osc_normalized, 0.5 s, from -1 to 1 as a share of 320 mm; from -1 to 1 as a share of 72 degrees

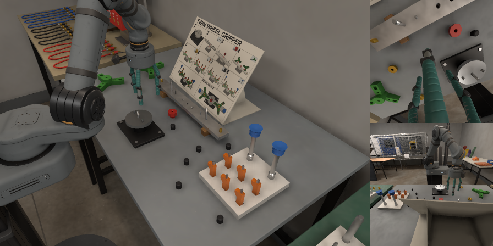R 492 177 918, 0 1 -100, 29 -96 -1, 89. Base. Camera 106 -686 1523, 43 65 -63, 83 -56 0

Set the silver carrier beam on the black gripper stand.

[0.302, -0.254, 0.009, 0.000, 0.000, 0.148, -0.41, 0.000, 0.000, 0.000]
